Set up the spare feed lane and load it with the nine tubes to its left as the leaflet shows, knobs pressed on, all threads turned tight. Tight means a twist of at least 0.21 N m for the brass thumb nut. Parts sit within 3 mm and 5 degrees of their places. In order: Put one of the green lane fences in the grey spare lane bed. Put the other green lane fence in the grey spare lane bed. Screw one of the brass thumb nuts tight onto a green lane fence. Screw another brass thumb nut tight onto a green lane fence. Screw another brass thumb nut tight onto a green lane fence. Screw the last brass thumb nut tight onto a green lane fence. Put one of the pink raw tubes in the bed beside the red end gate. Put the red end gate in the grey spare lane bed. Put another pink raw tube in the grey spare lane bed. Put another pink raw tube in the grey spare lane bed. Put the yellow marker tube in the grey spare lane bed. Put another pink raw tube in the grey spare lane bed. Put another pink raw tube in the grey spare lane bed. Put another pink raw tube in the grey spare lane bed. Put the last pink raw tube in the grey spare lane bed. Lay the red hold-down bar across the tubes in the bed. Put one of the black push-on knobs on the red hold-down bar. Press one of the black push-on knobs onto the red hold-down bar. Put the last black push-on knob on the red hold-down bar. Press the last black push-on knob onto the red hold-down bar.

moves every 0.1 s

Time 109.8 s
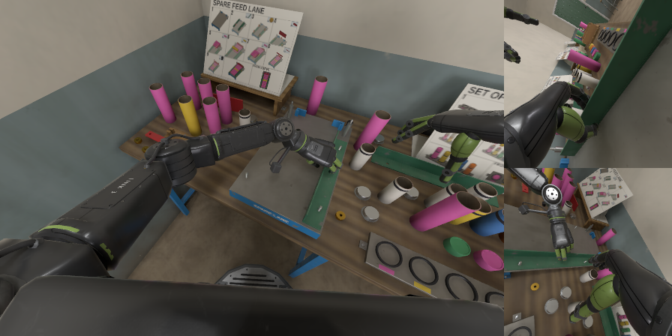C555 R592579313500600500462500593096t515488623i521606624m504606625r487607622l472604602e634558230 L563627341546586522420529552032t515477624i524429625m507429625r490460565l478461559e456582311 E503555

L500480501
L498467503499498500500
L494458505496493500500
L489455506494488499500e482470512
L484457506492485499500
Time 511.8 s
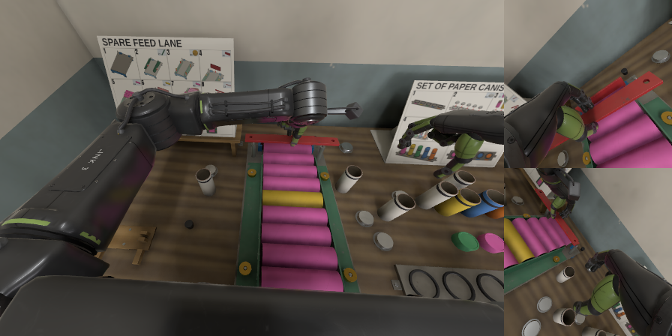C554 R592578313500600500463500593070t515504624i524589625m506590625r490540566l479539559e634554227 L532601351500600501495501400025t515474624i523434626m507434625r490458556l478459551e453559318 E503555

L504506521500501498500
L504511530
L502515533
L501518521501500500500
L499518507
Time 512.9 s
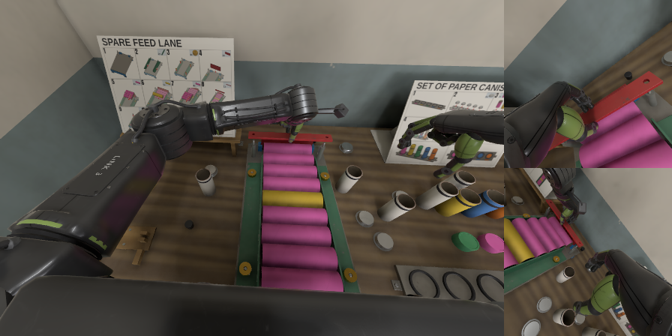C555 R592578313500600500463500593070t515504624i524589625m506590625r490540566l479539559e634554227 L534612364501600501494501400025t515474624i523434626m507434625r490458556l478459551e457564317 E503555

L499503500
L500504499
L500503498501499500500
L499504499
L499504499e503499500
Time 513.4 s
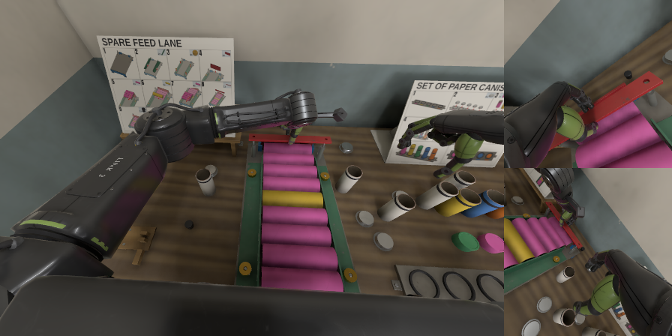C555 R592578313500600500463500593070t515504624i524589625m506590625r490540566l479539559e634554227 L535615365501600502495502400025t515474624i523434626m507434625r490458556l478459551e458566316 E503555

L499504499
L499503498
L499504498
L499504499
L498504498
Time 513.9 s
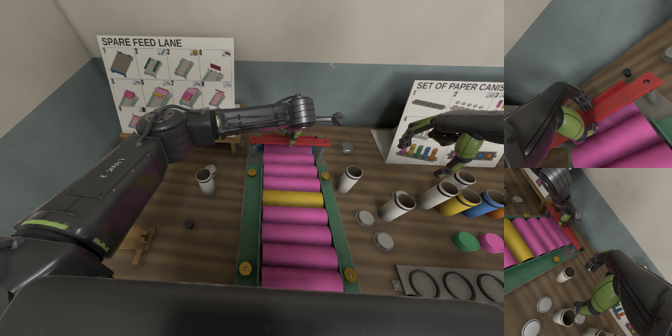C555 R592578313500600500463500593070t515504624i524589625m506590625r490540566l479539559e634554227 L535618364501600502495502400025t515474624i523434626m507434625r490458556l478459551e458567316 E503555

L499504498501500500500
L499504498503500500500
L499503497504500500500
L499503497506500500500
L499504498507500500500
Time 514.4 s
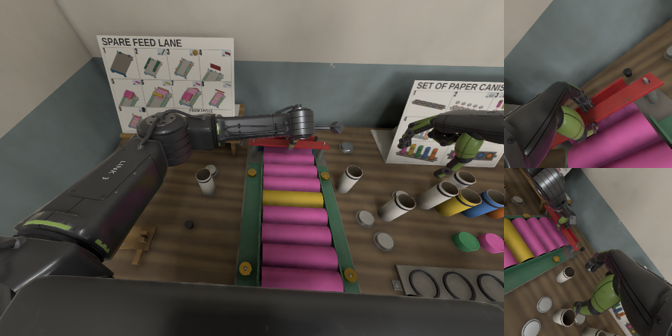C555 R592578313500600500463500593070t515504624i524589625m506590625r490540566l479539559e634554227 L535621364501600508495508400025t515474624i523434626m507434625r490458556l478459551e457569316 E503555

L499504497506500499500
hold
L499501498501500500500
hold
L499498499
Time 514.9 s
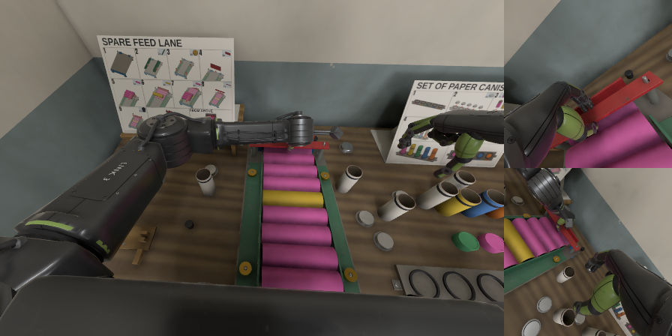C555 R592578313500600500463500593070t515504624i524589625m506590625r490540566l479539559e634554227 L535621364501599514495514401025t515474624i523434626m507434625r490458556l478459551e457570316 E503555

L499498499498500500500
hold
L499499499
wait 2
Lt503481495i500510497m499509497
L499499499499500500500t501492498i500504499m499504499
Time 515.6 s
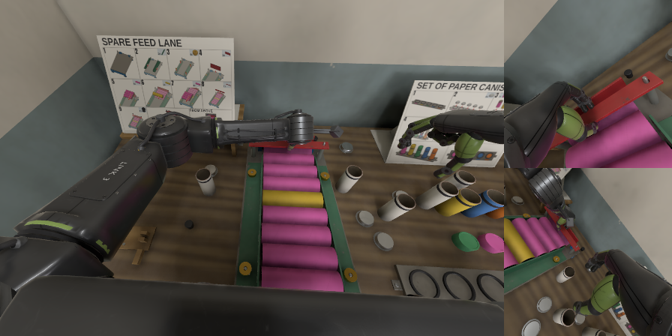C555 R592578313500600500463500593070t515504624i524589625m506590625r490540566l479539559e634554227 L535621364501599512495512401025t515474624i524434626m506434625r490458556l478459551e457570316 E503555

Lt500501500i500499500m500499500
L499499499t500503500i499497500m501497500
Lt500504500i499496500m501496500
Lt500511500i499488500m500489500r500500503l500500502
Lt500509500i500490500r500501503l500501503
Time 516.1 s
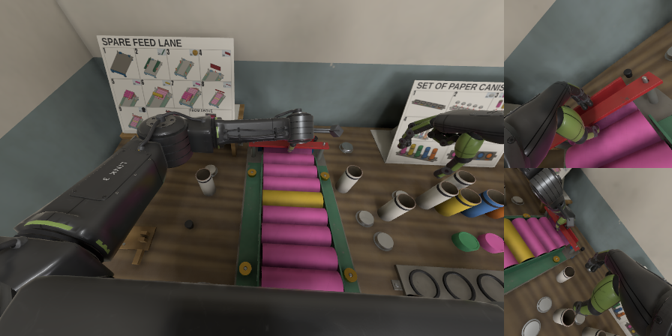C555 R592578313500600500463500593070t515504624i524589625m506590625r490540566l479539559e634554227 L535621364501599511495511401038t515480624i523427626m507427626r490458556l478459551e457570316 E503555

Lt500505500m499494500r500502507l501502506
Li501499500r500500504
Lm500498500r500500504l500500503
Lm500498500l500500502
Lr500500502
L499498500r500500502
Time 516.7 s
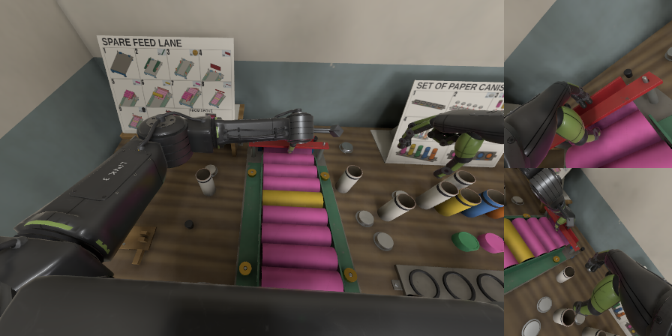C555 R592578313500600500463500593070t515504624i524589625m506590625r490540566l479539559e634554227 L535621364501599511495511401048t515485624i524422626m506422625r490459564l478461558e457570316 E503555

L499488501l501500501
L499475502500501500500r500501501
L493467500499506500500
L484465497498513500500m500501500
L472471492497517499500e457483505
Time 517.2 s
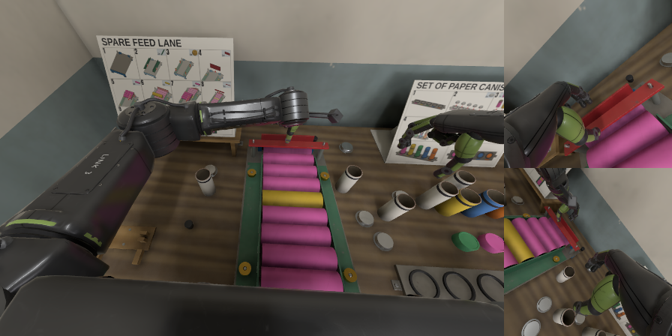C555 R592578313500600500463500593070t515504624i524589625m506590625r490540566l479539559e634554227 L532609364502600510486510402049t515485624i524422626m506421625r490460566l479461559e450564317 E503555

L463479487497519498500
L456488483497519498500
L452493479496519499500
L453497475496518499500
L454500472496518499500
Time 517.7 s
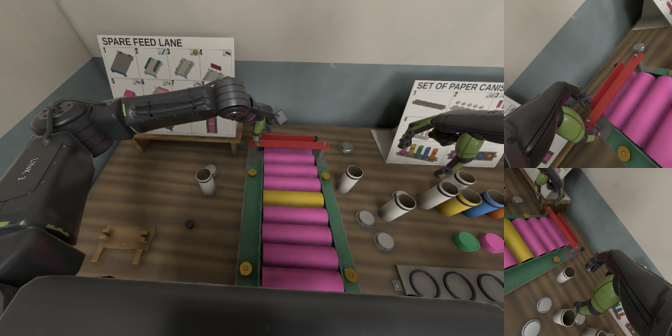C555 R592578313500600500463500593070t515504624i524589625m506590625r490540566l479539559e635554227 L510602355506600503453506412048t515485624i524422626m506422625r490460566l479461559e419561313 E503555

L456502469496519499500
L458502467497519499500e451497472
L460504465498519500500e455495470
L462506464498519500500
L463508463499519501500
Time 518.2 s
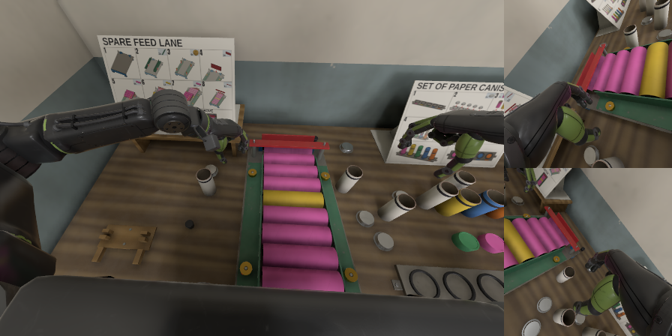C555 R592578313500600500463500593070t515504624i524589625m506590625r490540566l479539559e635554227 L486605335507600497423503436048t515485624i524422626m506422625r490460566l479461559e393560298 E503555

L463508461500519501500
L463509460500519501500
L463510460500519501500
L463512461501519501500
L464515461501518501500
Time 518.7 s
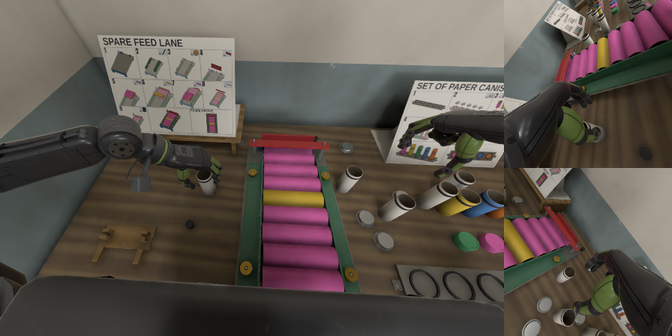C554 R593578313500600500463500593070t515504624i524589625m506590625r490540566l479539559e635554227 L468610317504600498407503464048t515485624i524422626m506422625r490460566l479461559e376558275 E503555

L466518463501518501500
L468521466501519501500
L473527472500519501500
L480531479500518501500
L488531488500514501500
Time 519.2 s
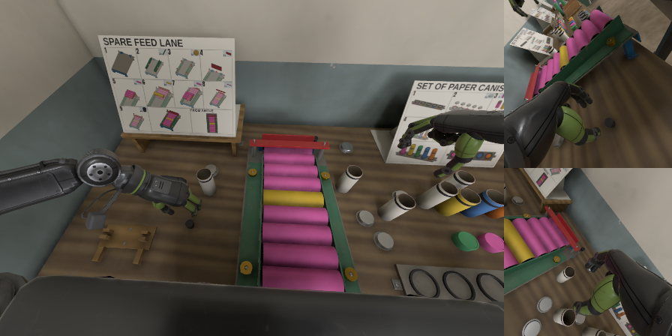C554 R593578313500600500463500593070t515504624i524589625m506590625r490540566l479539559e635554228 L453623301502600500400502497048t515485624i524422626m506422625r490460566l479461559e370557260 E503555

L495528494500509501500
L499517498500504501500
L499506500
hold
L500499499
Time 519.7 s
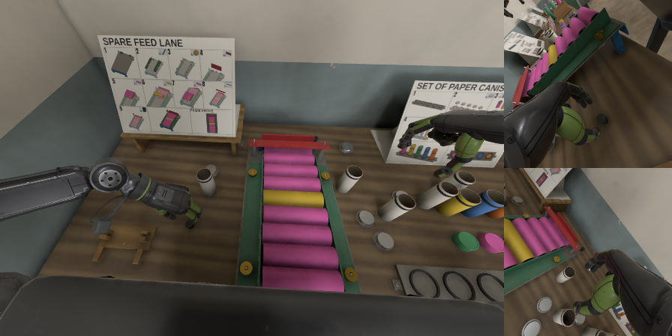C554 R592578313500600500463500593070t515504624i524589625m506590625r490540566l479539559e635554227 L451631300500600500400500506048t515485624i524422626m506422625r490460566l479461559e371559261 E503555

Re500495498 L500499499t500496500i500505500m500504500e501496502
L500506499t500495500i500506500m500505500
L500514500t500495500i500506500m500505500
L500520499t500496500i500507500m500505500
L501521499501500500500t500496500i500507500m500505500
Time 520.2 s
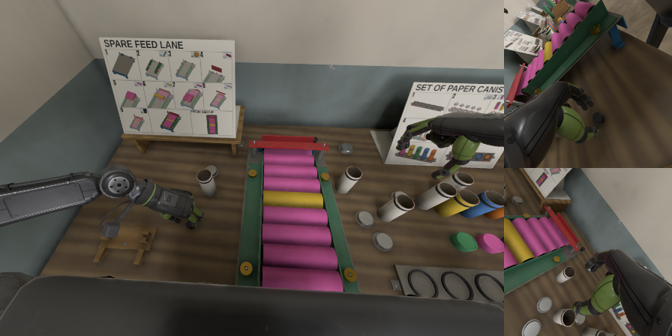C554 R592580313500600500463500593070t515504624i524589625m506590625r490540566l479539559e635554227 L452638300500600499400500506036t515480624i524429626m506428625r490460566l479461559e372562263 E503555

L501520499t500496500i500507500m500505500
L500517499501500500500t500496500i500507500m500505500
L500510499t500496500i500507500m500505500
L500503499t500495500i500507499m500505500
Lt499495500i500507499m500505500
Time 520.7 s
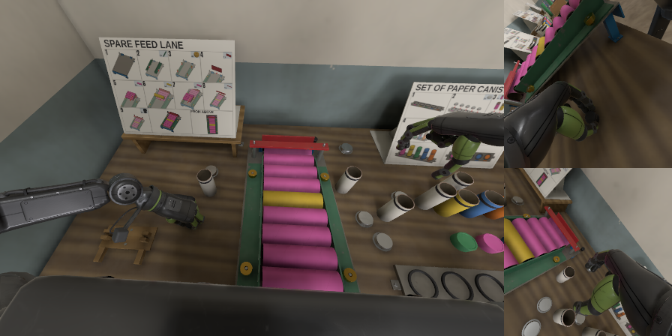C554 R592580313500600500463500593070t515504624i524589625m506590625r490540566l479539559e635554227 L452646300500600501400500505020t515474625i524440626m506437625r490460566l479461559e373565265 E503555

Lt499500500i500502500m500505500
Lm500503500
Lt501490498i499505499m500503499
Lt502482495i498508497m500505497r500500497l500500498
Lt502482495
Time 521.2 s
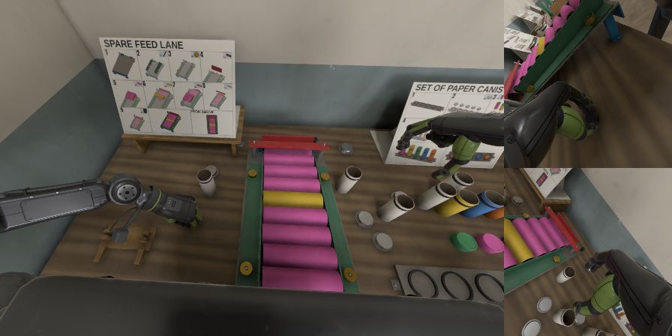C554 R592580313500600500463500593070t515504624i524589625m506590625r490540566l479539559e635554227 L452646300500600501400500505018t515473625i524442626m506439626r490460565l479461559e373565265 E503555

Lt502483496i498509497m499507497r500500497l501500497
L500489500r500500497
L501476501m500508497l501499498
L505464506500498500500t502483495i498510496r500500497l500500498
L511457513499495501500l500500498
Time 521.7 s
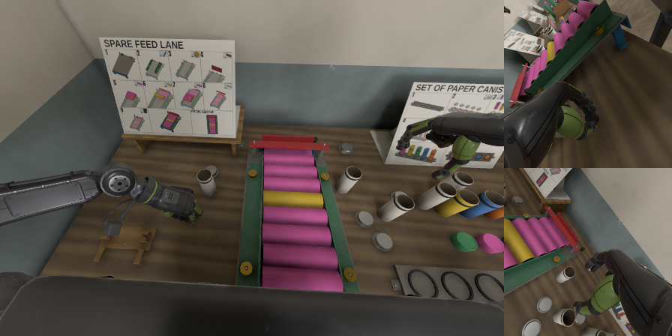C554 R593580313500600500463500593070t515504624i524589625m506590625r490540566l479539559e635554227 L453634302500600501400500503016t515472625i524443626m507438625r490460560l479460554e372562263 E503555

L516457521499493502500m499509496r500499497l500500498
L521462527499492502500t502482495l500499498
L525467531499492502500r500499498l500499498
L527470534499491502500t502481494r500499498e518497538
L528473536499491502500l500499499
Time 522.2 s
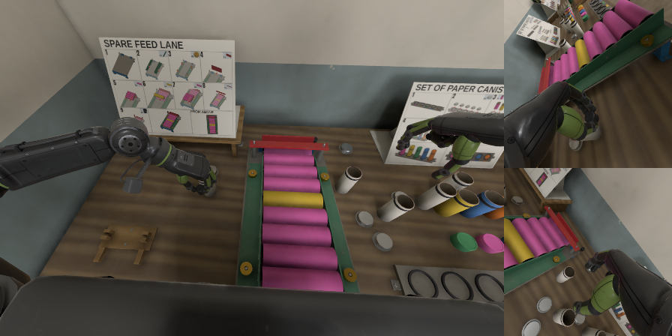C554 R592580313500600500463500593070t515504624i524589625m506590625r490540566l479539559e635554227 L466615318496600498401496488016t515472625i524443626m506439625r490459557l478459551e378561278 E503555

L528476537500491502500i497510496m500509496r500499499
L529479537500491501500t502480494i497511496m500510496r500498499
L530481538500490501500t502479494
L530484539500490501500
L530487539500490500500t502479493
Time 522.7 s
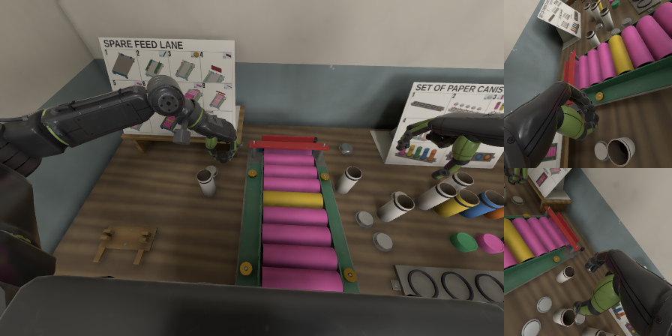C555 R592580313500600500463500593070t515504624i524589625m506590625r490540566l479539559e635554226 L482605339494600495405493470016t515471625i524442626m506439625r490457556l478458551e393559298 E503555

L530490540500489500500m500511495e536493529
L529492541500488500500
L529494541500487499500
L528498540500485498500
L524505535500484498500
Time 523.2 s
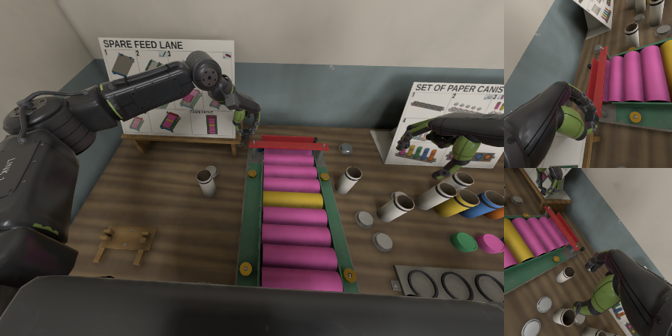C555 R592580313500600500463500593070t515504624i524589625m506590625r490540566l479539559e635554226 L499602361497600492415494448016t515471624i524442626m506439625r490457556l478458551e413557311 E503555

L519513529500483498500
L511519517500487499500
L504521505500492500500e508506502
L499514499501496500500
L498505499
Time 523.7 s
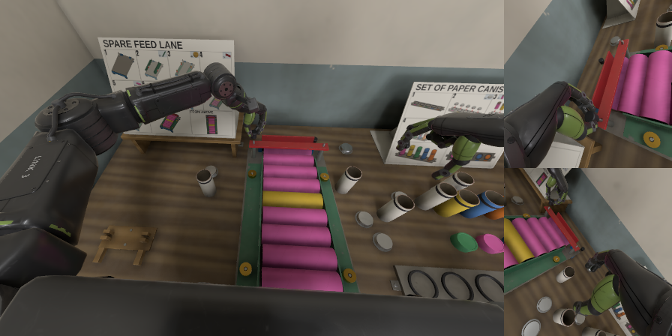C555 R592580313500600500463500593070t515504624i524589625m506590625r490540566l479539559e635554226 L504610367500600490425494434016t515471624i524442626m506439625r490457556l478458551e421560314 E503555

hold
hold
hold
L499501498
L500503498
L500504498
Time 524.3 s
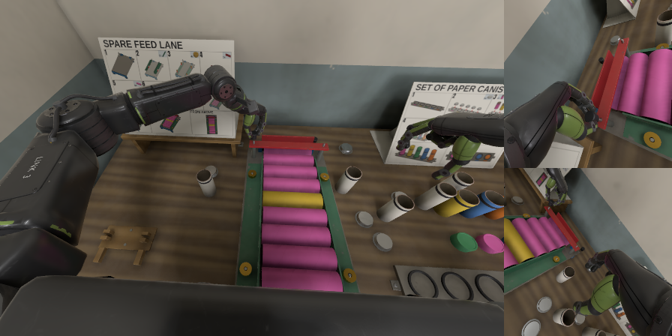C555 R592580313500600500463500593070t515504624i524589625m506590625r490540566l479539559e635554226 L504612367500600491425494434016t515471624i524442626m506439625r490457556l478458551e421561314 E503555

L500505498
L499505498
L499504498
L499504498
L499504498
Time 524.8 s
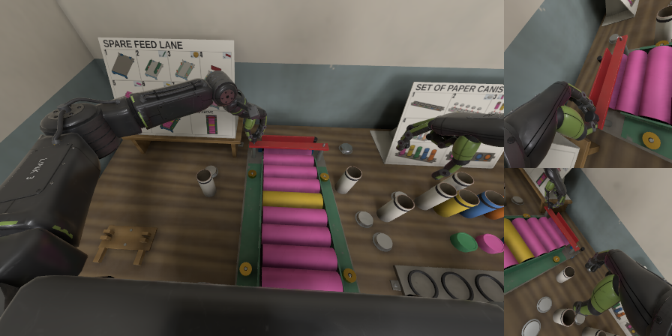C555 R592580313500600500463500593070t515504624i524589625m506590625r490540566l479539559e635554226 L504615366500600491425494434016t515471624i524442626m506439625r490457556l478458551e421562314 E503555

L499504499
L499504499
L499505498
L499505499
L499504499
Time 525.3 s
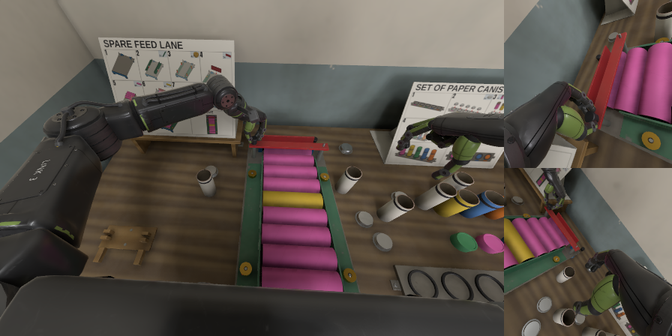C555 R592580313500600500463500593070t515504624i524589625m506590625r490540566l479539559e635554226 L504617366500600491425494434016t515472624i524443626m506439625r490457556l478458551e421564314 E503555

hold
L499499499
hold
hold
hold
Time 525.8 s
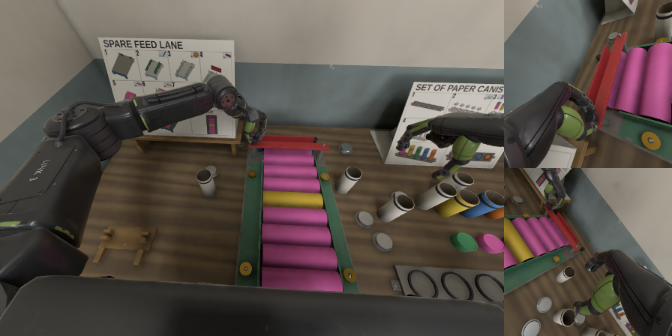C555 R592580313500600500463500593070t515504624i524589625m506590625r490540566l479539559e635554226 L504617366500600491425494434016t515472624i524443626m506439625r490457556l478458551e422564314 E503555

hold
hold
Lt501489497i499506498m500505498
Lt501500500i500501500m500501500
Lt500502500i500498500m500498500
Lt500504500i500496500m500496500
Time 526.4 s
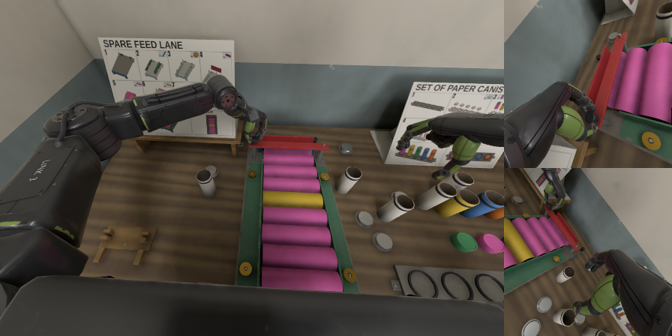C555 R592580313500600500463500593070t515504624i524589625m506590625r490540566l479539559e635554226 L504617366500600491425494434019t515474625i524442626m506438625r490457556l478458551e421564314 E503555

Lt500507500i500486500m500491500r500501502l500501501
Li499486500m500492500r500504504l500501503
Lt501500500i499492500m500495500r500501505
Li500499500m500499500r500501503l501501505
L498496500t500497500r500499504
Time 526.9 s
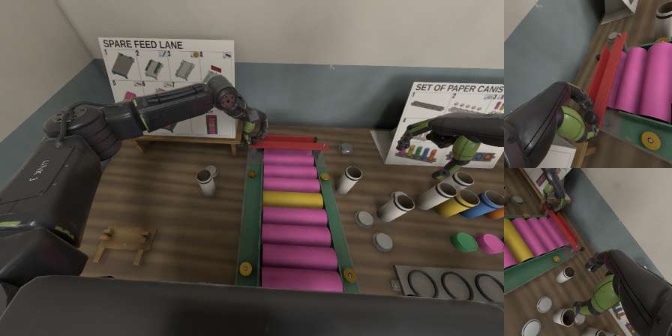C555 R592580313500600500463500593070t515504624i524589625m506590625r490540566l479539559e635554226 L504617366500600491425494434034t515478625i524429626m506429625r490459561l478460556e421564313 E503555

L497492500r500500504l500500503
L497490500l500500502
L497491500r500500502
L498493500
Lr500501501l501500501
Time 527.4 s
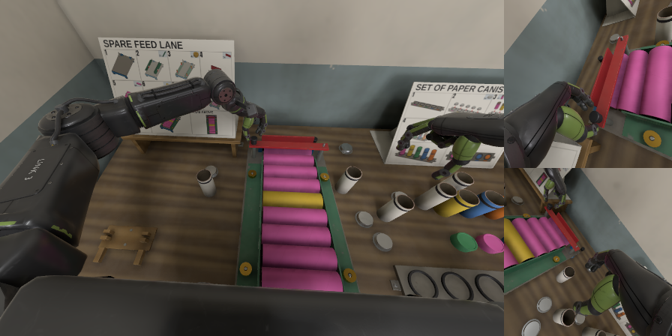C555 R592580313500600500463500593070t515504624i524589625m506590625r490540566l479539559e635554226 L503614367500600491425494434033t515477625i524429626m506429625r490459565l478460559e421562314 E503555

L499498499
Ll500501501
Lr500500501
Lt500494500i500507500m500505500
hold
Lt500494500i500507500m500505500
Lt500495500i500507500m500505500
Lt500495500i500507500m500505500
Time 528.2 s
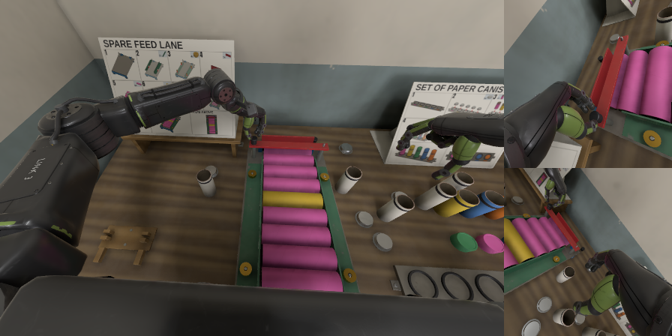C555 R592580313500600500463500593070t515504624i524589625m506590625r490540566l479539559e635554226 L503614367500600491425494434020t515470625i524437626m506435625r490460566l478461560e421562314 E503555

Lt500495500i500508499m500505500
Lt500495500i500508499m500505500
Lt500495500i500506500m500505500
Lt500495500m500505500
Lt500494500m500505500
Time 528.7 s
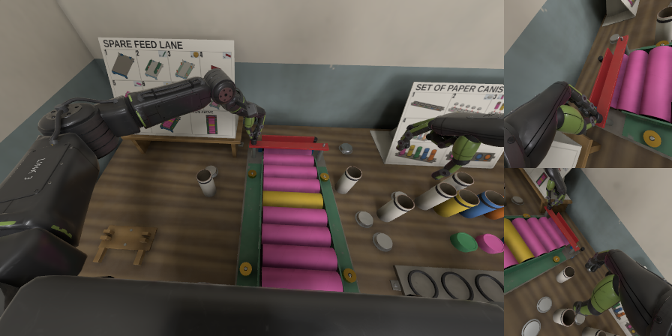C555 R592580313500600500463500593070t515504624i524589625m506590625r490540566l479539559e635554226 L503614367500600491425494434002t515463625i524448626m506443626r490460566l478461560e421562314 E503555

Lt500495500m500505500
Lt500495499i499503499m500502499r500500499
L499500499t501492497i498505498m500503498r500500497l501499498
L499502499t501490496i498505498m500504498l501500497
L499503498t500496498i499502499m500502499r500500497l501500497
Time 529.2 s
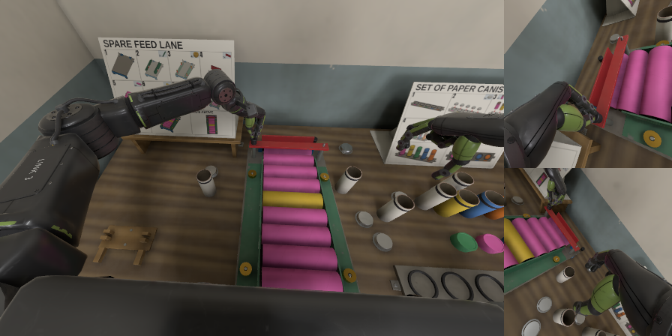C555 R592580313500600500463500593070t515504624i524589625m506590625r490540566l479539559e635554226 L503614367500600491425494434000t515457624i523450626m506448625r490460564l479461558e421562314 E503555

L499504498r500500497l500500498
L499506498t501493498i499504499m500503499l500499498
L498507498t502489496i499506498m499504498r500500497l500500498
L498509498l500499498
L498511498r500500497l500499498
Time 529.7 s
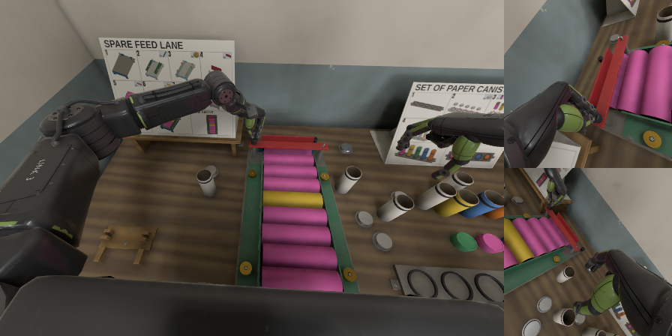C554 R592580313500600500463500593070t515504624i524589625m506590625r490540566l479539559e635554227 L504614367501600492425495434000t515457624i524450626m506449625r491460560l479460555e421563314 E503555

L498513498m500504498l500499498
L498515498r499499498l500499498
L499500499l500499498
hold
Lr500499499
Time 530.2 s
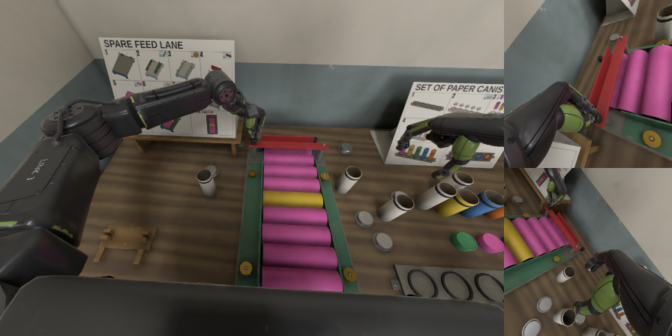C555 R592580313500600500463500593070t515504624i524589625m506590625r490540566l479539559e635554226 L504614367500600491425494434000t515457624i524451625m506449624r490459557l478458551e421563314 E503555

hold
Lr500498499
hold
L498497499
L498492499i498505498
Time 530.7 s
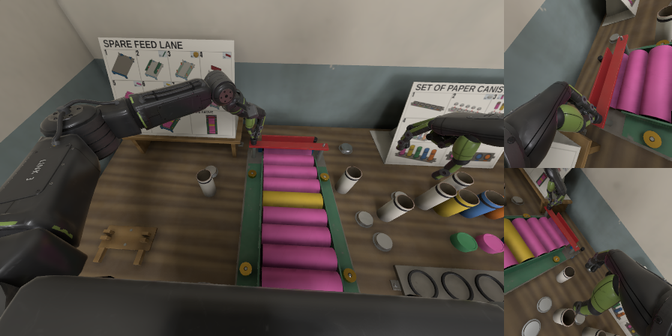C555 R592580313500600500463500593070t515504624i524589625m506590625r490540566l479539559e635554226 L503614367500600491425494434000t515457624i524451625m506449624r490457556l478458551e421563314 E503555

L499489500
L499492499
hold
hold
Lt501497499i500502499m501500500r500499499l500499499
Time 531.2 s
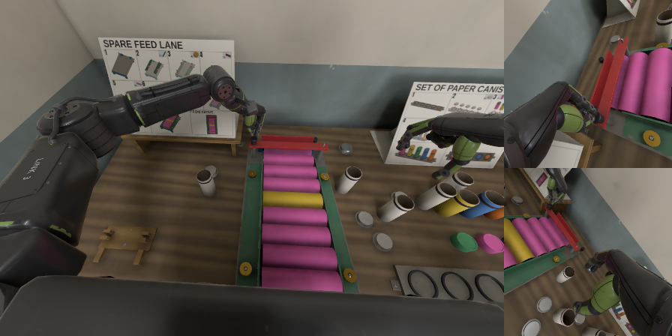C555 R592580313500600500463500593070t515504624i524589625m506590625r490540566l479539559e635554226 L503612367500600491425494434000t515457624i524450625m506449624r490457556l478458551e421562314 E503555

R498502504t500510500i500489500m500489500 L499493500t501499500i500499500m500498501r499500500l500499500
R495507514t500504500i500497500m500498500r500500499 L499480501t500510501i501488502m500489501r500501502l500500502
R492513526500499500500i500497500m500498500 L496467500500499500500t500522501i501478501m501479501r500501505l501502505
R489518536t500504500i500496500m500495500 L489458496500497500500t500526500i500476499m500477500r500502509l501502505
R487521542501499500500t500504500i500495500m500495500 L480456489501496500500m500484500r500502507e480477494
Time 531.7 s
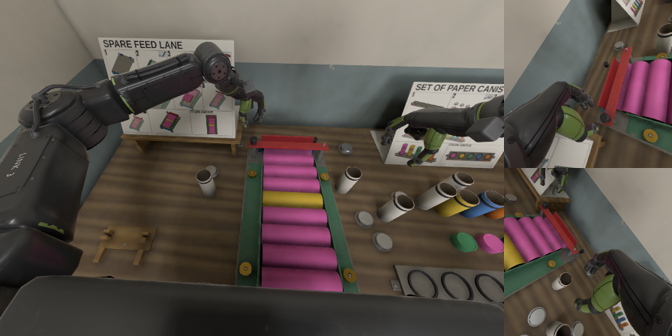C555 R589586324500600499462501592058t515510625i524582625m506583625r490540566l479539559e635549236 L501599367500600491427494432032t515476625i525430626m507429626r490458561l478459555e418556314 E503555

R486522543t500504500i500496500m500495500 L471462481501496501500i499492499e470477489
R486522543501499500500t500501500i500499500m500499500 L464470475501495501500t500503500r500500502l500500502
R486522543501498500500t500508499i500496500m500495499r500500499l500500499 L460477472501495501500r500500501
R486522543502498500500t500502500i500499500m500498500r500500501l500501500e486488545 L458482471501494501500l500500502
R485522544502499500500m501500500r500500501l500500501e483491545 L456486471501493501500
